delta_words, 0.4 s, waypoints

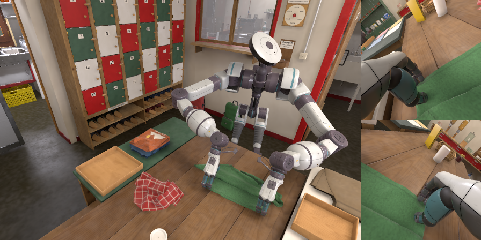R 183 880 803, -2 100 -2, -53 -2 -85, 32, tips 21 32 154, 30 85 155, 6 84 154. L 421 879 654, -2 100 -2, 52 2 85, 32, tips 21 -31 154, 30 -85 155, 6 -84 155. Base. Camera 902, 1 51 86, 100 -2 0

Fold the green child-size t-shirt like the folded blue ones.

R down 4 near 1 tipaway 0 close 16t501508500i500490500m500492500 L down 5 near 1 tipaway 0 close 18t500490499i500511499m500509499 B500500500
